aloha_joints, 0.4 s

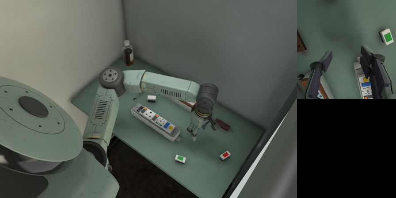R joints -38 96 83 108 83 95 32, 683 -130 99, 0 1 -100, -98 21 0, 61. Torso joints 605. Base. Camera 94 -374 1130, 45 40 -80, 65 -76 -1
[-0.666, 1.668, 1.456, 1.880, 1.441, 1.656, 0.553, 0.51, 0.605, 0.000, 0.000, 0.000]

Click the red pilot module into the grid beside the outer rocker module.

[-0.401, 1.680, 1.487, 1.695, 1.454, 1.639, 0.557, 0.51, 0.605, 0.000, 0.000, 0.000]
